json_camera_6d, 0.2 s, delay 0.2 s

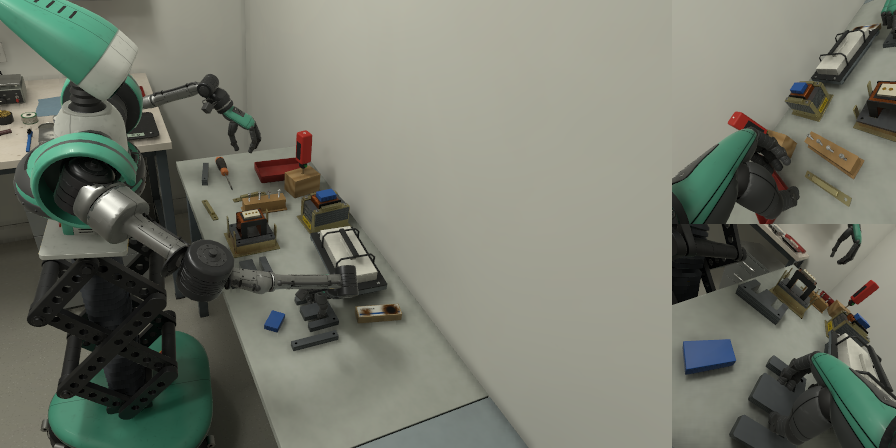R -50 223 1356, -10 78 62, -40 -60 69, 35, tips 15 23 124, 24 73 125, 7 73 125, -10 40 60, -21 40 54. L -300 -248 1662, -7 80 60, -100 -8 -2, 29, tips 15 -25 124, 21 -69 126, 4 -69 125, -12 -70 122, -28 -72 109. Base. Camera 1005, 8 -80 -59
{"right": {"position": [-0.050, 0.223, 1.356], "rotation": [-0.912, 0.179, -0.370, -0.399, -0.601, 0.692], "gripper": 0.035, "thumb": [0.015, 0.023, 0.124], "index": [0.024, 0.073, 0.125], "middle": [0.007, 0.073, 0.125], "ring": [-0.010, 0.040, 0.060], "little": [-0.021, 0.040, 0.054]}, "left": {"position": [-0.300, -0.248, 1.662], "rotation": [-0.032, 0.596, -0.802, -0.997, -0.079, -0.018], "gripper": 0.029, "thumb": [0.015, -0.025, 0.124], "index": [0.021, -0.069, 0.126], "middle": [0.004, -0.069, 0.125], "ring": [-0.012, -0.070, 0.122], "little": [-0.028, -0.072, 0.109]}, "base": [0.000, 0.000, 0.000]}

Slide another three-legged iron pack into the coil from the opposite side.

{"right": {"position": [-0.051, 0.208, 1.348], "rotation": [-0.918, 0.168, -0.359, -0.384, -0.604, 0.699], "gripper": 0.020, "thumb": [0.016, 0.042, 0.119], "index": [0.023, 0.063, 0.123], "middle": [0.006, 0.065, 0.122], "ring": [-0.010, 0.041, 0.057], "little": [-0.021, 0.040, 0.052]}, "left": {"position": [-0.300, -0.248, 1.662], "rotation": [-0.032, 0.596, -0.802, -0.997, -0.079, -0.018], "gripper": 0.030, "thumb": [0.015, -0.025, 0.124], "index": [0.021, -0.069, 0.126], "middle": [0.004, -0.069, 0.125], "ring": [-0.012, -0.070, 0.122], "little": [-0.027, -0.072, 0.109]}, "base": [0.000, 0.000, 0.000]}
